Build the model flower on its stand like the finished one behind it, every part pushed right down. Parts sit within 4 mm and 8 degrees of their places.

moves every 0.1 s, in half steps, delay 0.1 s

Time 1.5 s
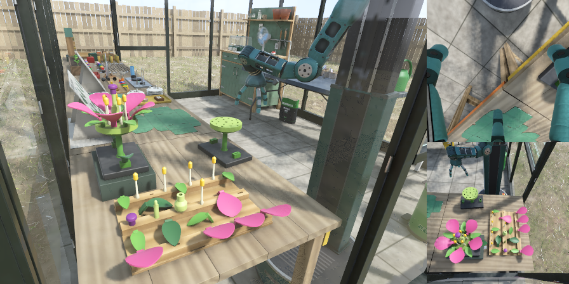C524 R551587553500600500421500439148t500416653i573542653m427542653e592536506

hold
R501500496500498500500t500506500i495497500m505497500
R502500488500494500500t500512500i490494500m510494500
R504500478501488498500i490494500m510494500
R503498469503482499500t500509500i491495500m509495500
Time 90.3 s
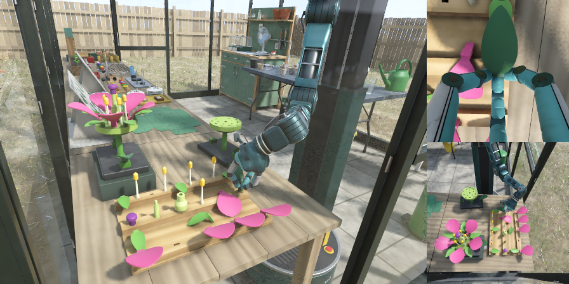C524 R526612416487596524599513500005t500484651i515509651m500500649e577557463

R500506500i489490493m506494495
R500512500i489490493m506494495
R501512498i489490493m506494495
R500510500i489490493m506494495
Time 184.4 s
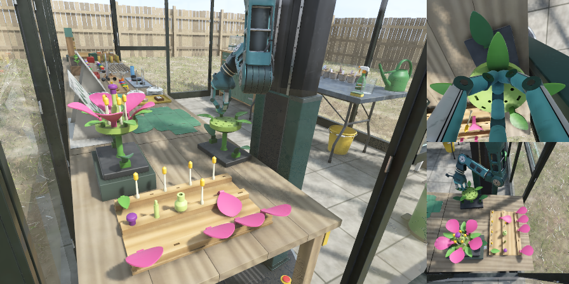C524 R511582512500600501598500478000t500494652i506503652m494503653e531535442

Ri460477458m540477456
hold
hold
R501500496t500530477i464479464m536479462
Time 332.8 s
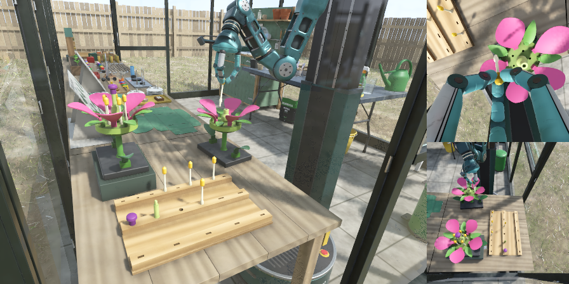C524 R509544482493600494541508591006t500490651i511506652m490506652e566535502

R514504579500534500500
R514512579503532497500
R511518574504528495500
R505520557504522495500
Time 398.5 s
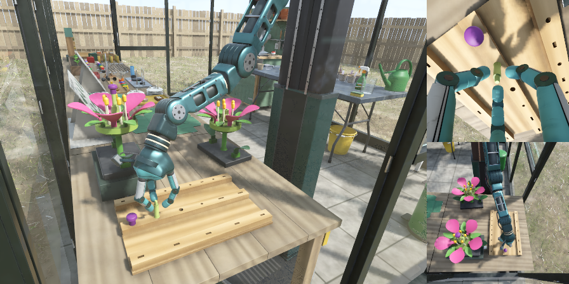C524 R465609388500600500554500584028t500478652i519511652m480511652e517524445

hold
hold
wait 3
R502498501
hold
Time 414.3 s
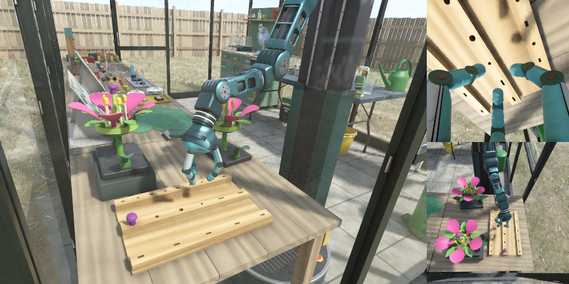C524 R492600408500600500554500584042t500470652i526515652m475515653e548528468

B525500500
B540500500
B551500500
B558500500
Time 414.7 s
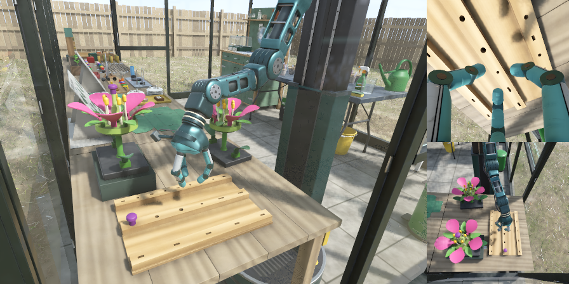C524 R483599402499600500554501584042t500470652i526515652m475515653e540528463

B561500500
B560500501
B555500501
B546500500
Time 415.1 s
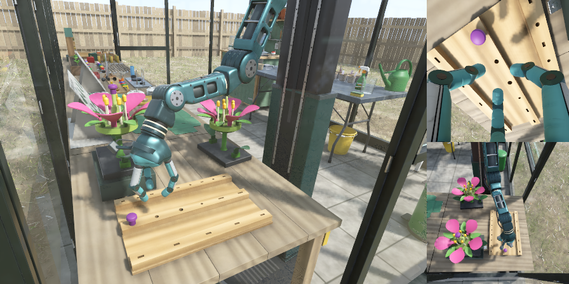C524 R461600387500600500553500585042t500470652i526515652m475515653e520528449

B534500500
B519500500
hold
hold
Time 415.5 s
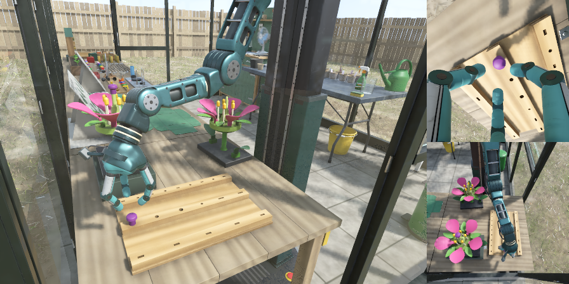C524 R450601379500600500553500585042t500470652i526515652m475515653e507528440

hold
hold
hold
hold
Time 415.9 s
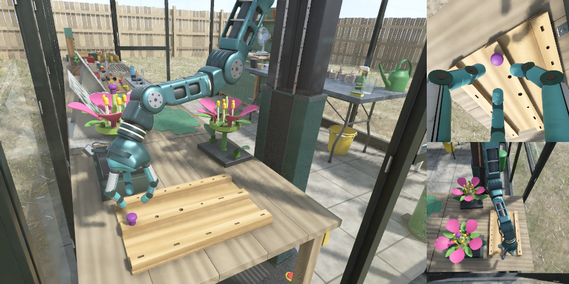C524 R452600381499600500553500585042t500470652i526515652m475515653e507528440

hold
hold
hold
hold
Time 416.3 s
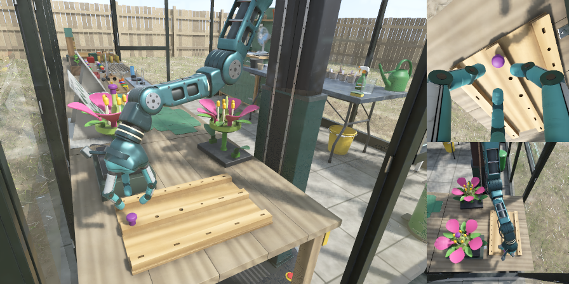C524 R451600380500600500553500585042t500470652i526515652m475515653e507528440

hold
hold
hold
hold
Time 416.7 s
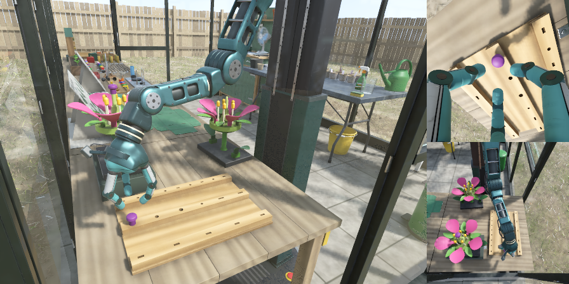C524 R451600380500600500553500585042t500470652i526515652m475515653e507528440

R497524501
R493550502
R492558499
R494552498
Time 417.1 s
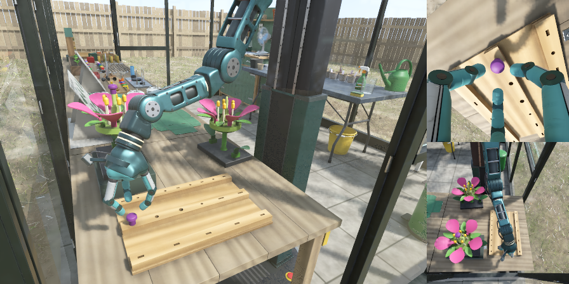C524 R451607380500600500553500585042t500470652i526515652m475515653e505527439

R498540499
R502528501
R502514501
hold
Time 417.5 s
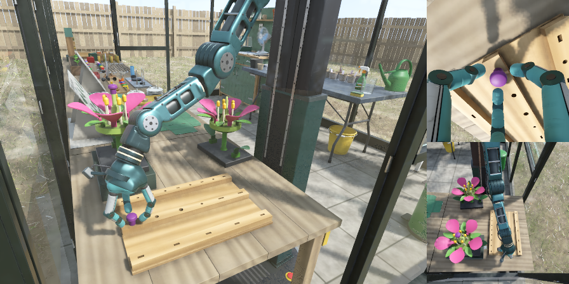C524 R450614380500600500554500584042t500470652i526515652m475515653e501523435

hold
Rt500502500i498499500m503498500
Rt500504500i496497500m505497500
hold
Rt500504500i496497500m505497500
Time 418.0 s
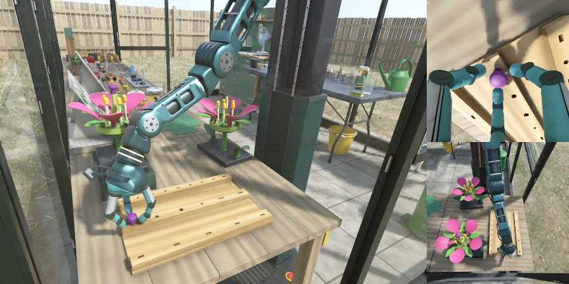C524 R450615380500600500553500584039t500472652i524514652m477513653e501523434

Rt500504501i496497500m505497500
Rt500504501i496497500m505497500
Rt500504500i496497500m505497500
Rt500506500i495497500m505497500
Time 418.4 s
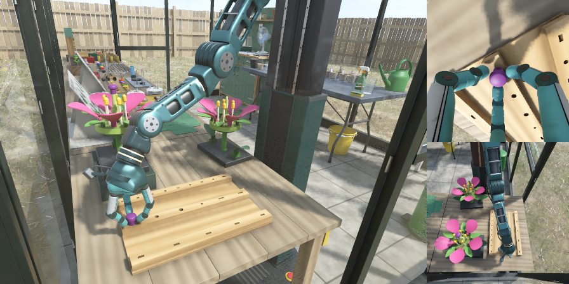C524 R450615380500600500553500585029t500476653i520511653m482511653e501523434

Rt500502499i498499499m502499499
Rt500509496i489493494m512493493
Rt500517491i479488487m521488486
Rt500522488i473485482m527485481
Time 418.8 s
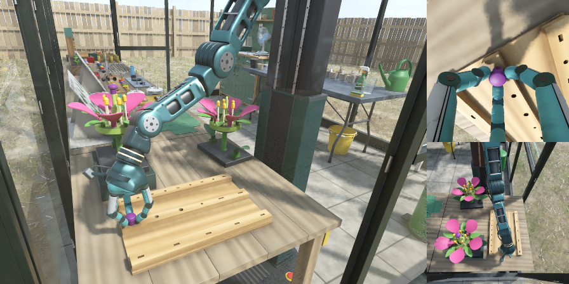C524 R450615380500600500553500585022t500479653i517510652m484509653e501523434

Rm526485482
R500494500t500521489
R500488500i475486484
R500482500
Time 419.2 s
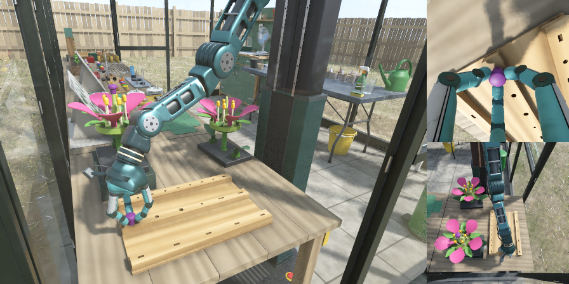C524 R450614380500600500553500585021t500480652i516510652m485509652e501523435

R500472500
R500454500
R501440503500502500500
R507434515
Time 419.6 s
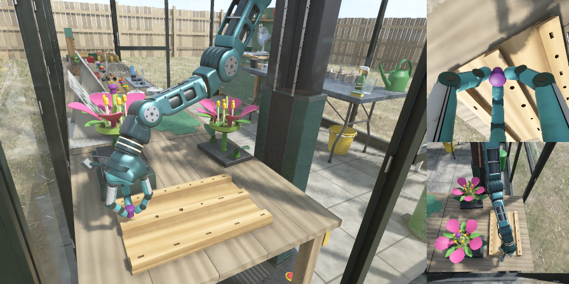C524 R450606380500600500554500584021t500480652i516510652m485509652e504526438

R514434533500504500500
R521438552502506501500
R526438563502506501500
R532438571501508503500
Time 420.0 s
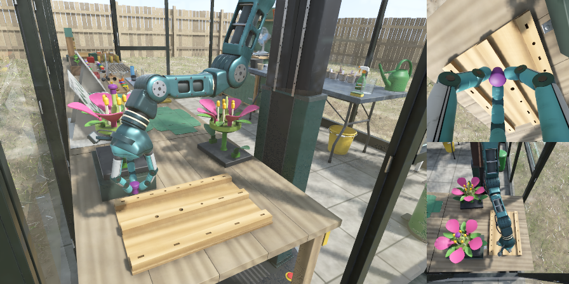C524 R454593388499600500556501583021t500480652i516510652m485509652e512532446

R532438575501508503500
R535442579502508501500
R532444582502510501500
R531446586502510501500
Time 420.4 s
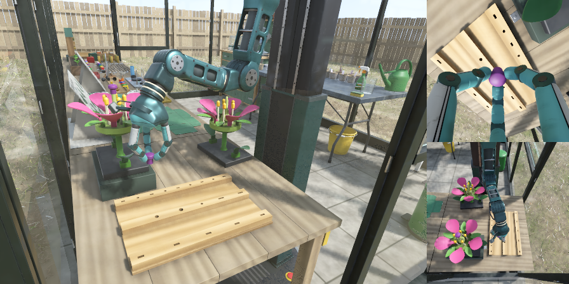C524 R461580404497600500561502579021t500480652i516510652m485509652e522536457

R527448589500510500500
R525452590501512498500
R522454591501512498500
R520454592501512498500
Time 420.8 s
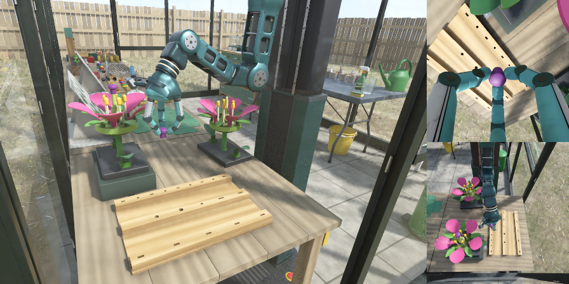C524 R466569423497600500568502574021t500480652i516510652m485509652e531538466

R517456593499512497500
R510458595501514496500
R508458596501514496500
R501460598501514498500
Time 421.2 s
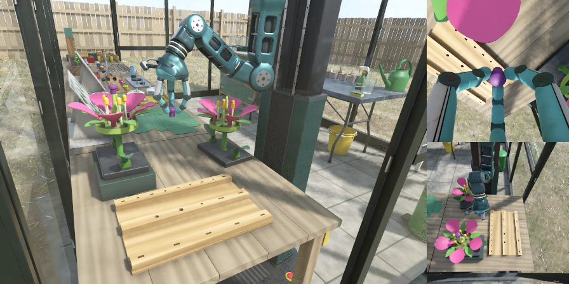C524 R470559443499600500575501567021t500480652i516510652m485509652e537538469

R494464598501514498500
R491468595503512499500
R491472584503510499500
R494484551501508498500
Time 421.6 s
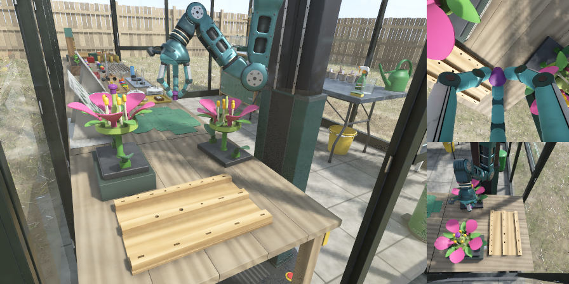C524 R469552463499600500581501559021t500480652i516510652m485509652e534538469

R498494518
hold
hold
R498500499502500501500
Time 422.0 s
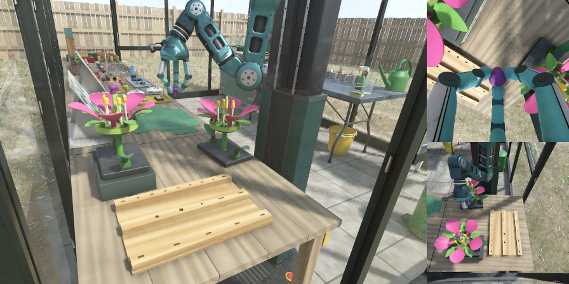C524 R469550467500600500582500557021t500480652i516510652m485509652e530538470

hold
B497500500
B487500500
R502500501 B474500500
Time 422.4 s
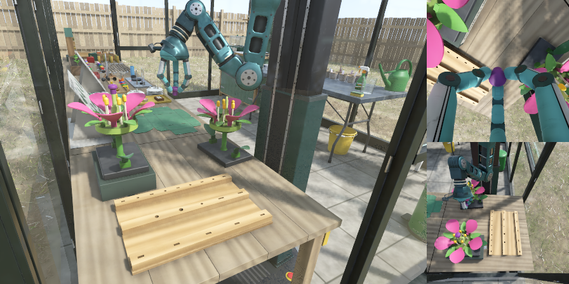C524 R468550467500600500582500557021t500480652i516510652m485509652e531538470

B460500500
B449500500
B441500501
B438500501
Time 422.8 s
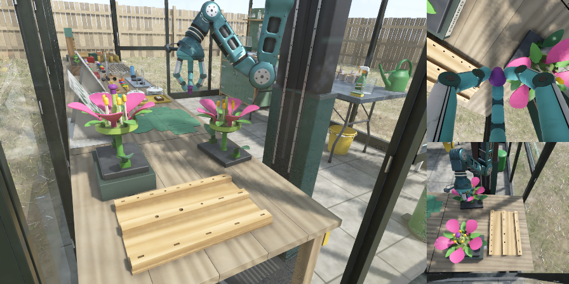C524 R483551478500600501582500557021t500480652i516510652m485509652e543538478

B437500501
B439500500
B446500500
B456500500
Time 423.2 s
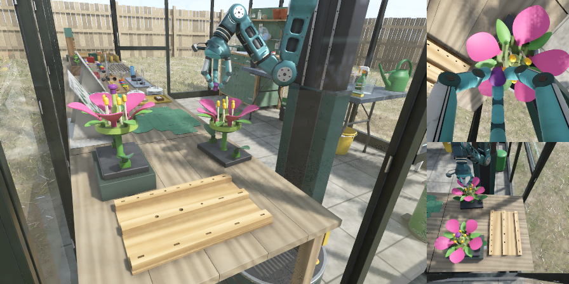C524 R503550491500600500582500557021t500480652i516510652m485509652e565538493

B467500500
B480500500
hold
hold
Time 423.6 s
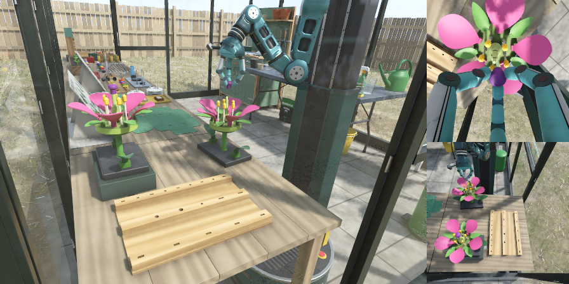C524 R516550500499600500582501557021t500480652i516510652m485509652e577538502

hold
hold
hold
Ri475485483m525486484
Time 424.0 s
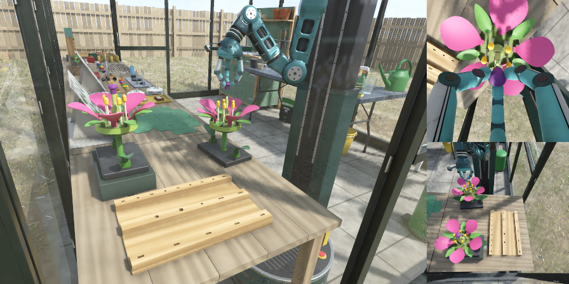C524 R515551499500600500582500557021t500480652i516510652m485509652e577538502

hold
hold
hold
hold
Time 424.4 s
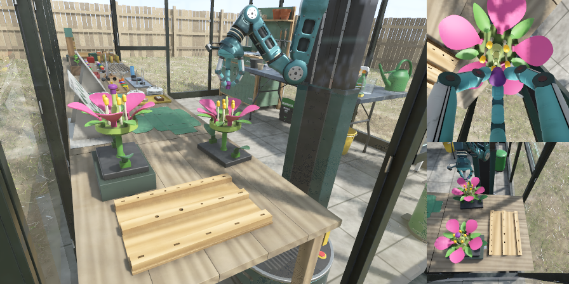C524 R515550499500600500582500557021t500480652i516509652m485509652e577538502

hold
hold
hold
hold
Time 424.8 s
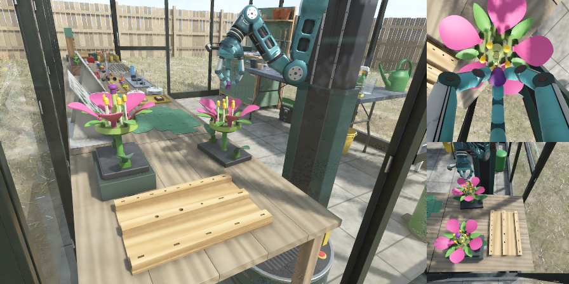C524 R515550499500600500582500557021t500480652i516509652m485509652e577538502

R497516497499500497500
R495528496497498497500
R498530499
R500524500500500500500
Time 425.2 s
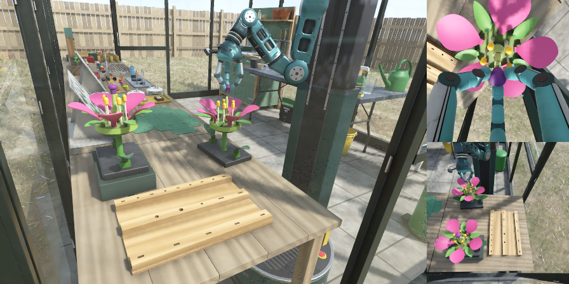C524 R515554499501600499582499558021t500480652i516509652m485509652e578538501

hold
R500504500
hold
hold
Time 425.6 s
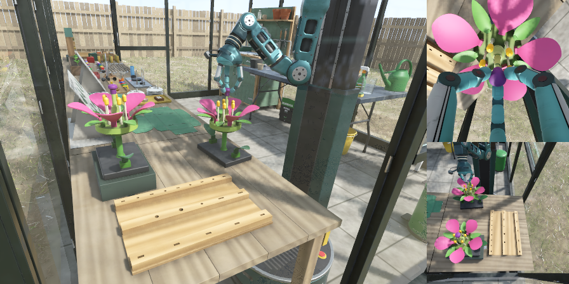C524 R515557499501600499582499558021t500480652i516509652m485509652e581538501

R498502499
R498504499
R500506500
R500506500
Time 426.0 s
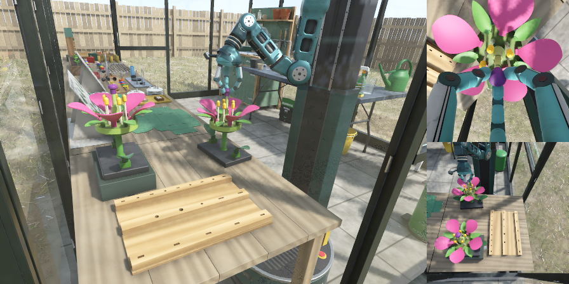C524 R514557499501600499582499558021t500480652i516509652m485509652e581538501

R500510500
R500512500
hold
hold
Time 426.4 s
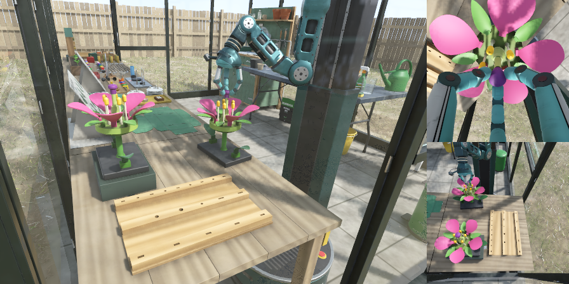C524 R515559499501600499582499558021t500480652i516509652m485509652e582538501

hold
R500508500t500523488i471484480m528484480
R500514500t500524487i470483479m529484479
R500518500i470483478
